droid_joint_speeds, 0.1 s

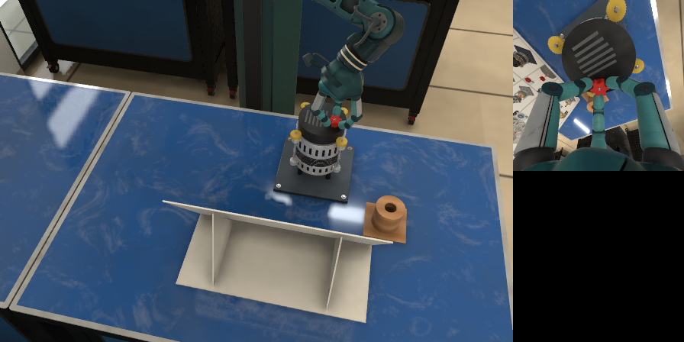R joints -99 65 20 -37 -102 -68, 56 558 212, 0 0 -100, -96 27 0, 24, tips 0 -20 151, 19 11 151, -16 10 151. Torso joints 774. Base. Camera 614 1116 981, -33 -53 -78, -84 54 -1

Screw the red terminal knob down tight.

[-0.02, 0.04, -0.12, -0.01, 0.12, -0.02, 0.85, 0.000, -0.031, 0.011, 0.040, 0.020, 0.010, -0.030, 0.020, 0.001, 0.000, 0.000, 0.000, 0.00]
